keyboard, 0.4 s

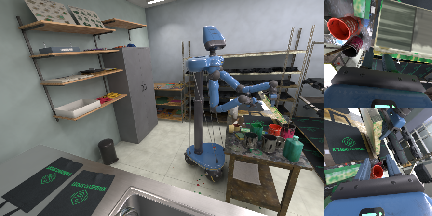R 897 570 1346, 86 43 28, 51 -71 -49, 46. L 1098 622 1431, 10 99 -4, 41 0 91, 28. Base. Camera 909, -3 36 93, 100 9 0

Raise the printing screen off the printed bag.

L> d2 r3 z27
